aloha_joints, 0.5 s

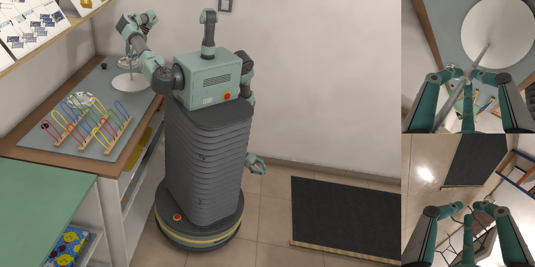R joints 18 28 -127 65 -139 76 10, -90 -396 355, -62 -54 -57, -38 -43 82, 22, tips 0 -19 146, 16 10 147, -16 10 147. L joints 114 8 -118 69 -124 126 -87, 585 162 957, 5 53 -85, -7 -85 -53, 19, tips 0 16 145, 16 -10 146, -16 -9 146. Torso joints 241. Base. Camera -1172 782 1781, 67 -43 -60, -51 -86 5
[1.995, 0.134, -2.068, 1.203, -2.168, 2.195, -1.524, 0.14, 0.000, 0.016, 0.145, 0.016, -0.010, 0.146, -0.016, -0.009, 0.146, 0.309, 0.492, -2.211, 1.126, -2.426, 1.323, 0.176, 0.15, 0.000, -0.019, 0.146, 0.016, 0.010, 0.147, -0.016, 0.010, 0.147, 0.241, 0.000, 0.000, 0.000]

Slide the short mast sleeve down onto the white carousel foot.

[1.824, 0.151, -2.061, 1.251, -2.224, 2.073, -1.347, 0.03, 0.000, 0.012, 0.144, 0.005, -0.003, 0.141, -0.005, -0.004, 0.141, 0.310, 0.492, -2.211, 1.127, -2.426, 1.323, 0.176, 0.16, 0.000, -0.019, 0.146, 0.017, 0.010, 0.147, -0.017, 0.010, 0.147, 0.241, 0.000, 0.000, 0.000]
